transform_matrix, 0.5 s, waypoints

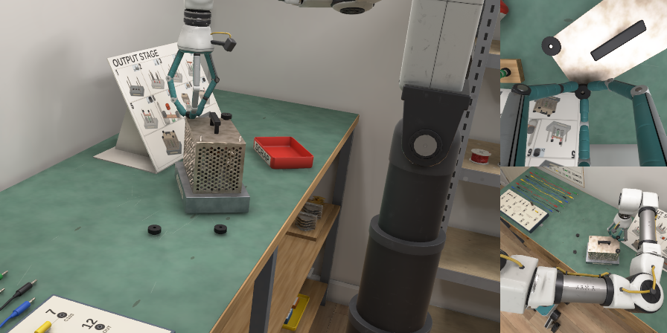R 527 -313 174, 0 0 -100, 51 86 0, 20, tips 0 -17 197, 13 7 197, -15 10 198. Base. Camera 8 906 560, 27 -89 -36, -94 -32 9
matrix: -0.862 0.507 -0.001 0.527 0.507 0.862 0.002 -0.313 0.002 0.001 -1.000 0.174; gripper: 0.020; thumb: 0.000 -0.017 0.197; index: 0.013 0.007 0.197; middle: -0.015 0.010 0.198
base: 0.000 0.000 0.000

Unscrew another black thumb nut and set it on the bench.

matrix: -0.840 0.542 -0.002 0.526 0.542 0.840 0.002 -0.314 0.003 0.001 -1.000 0.174; gripper: 0.004; thumb: 0.000 -0.006 0.194; index: -0.003 0.000 0.191; middle: 0.001 -0.002 0.191
